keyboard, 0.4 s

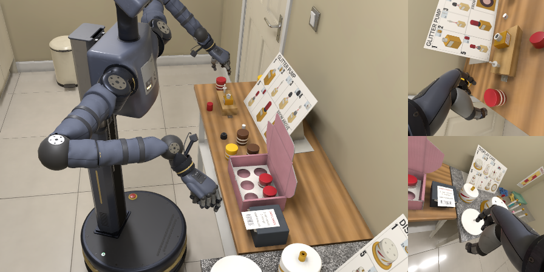R 42 986 904, 5 100 -3, 88 -5 -48, 38, tips 15 10 124, 14 83 125, 7 44 74, -10 40 66, -21 39 60. L 132 1077 1887, 18 94 29, -86 0 51, 44, tips 15 -6 124, 15 -87 126, 6 -43 74, -10 -40 66, -21 -39 60. Base. Camera 1187, 2 62 78, 100 -4 0

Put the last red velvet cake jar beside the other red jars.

R> x1 L> a1 f2 w4
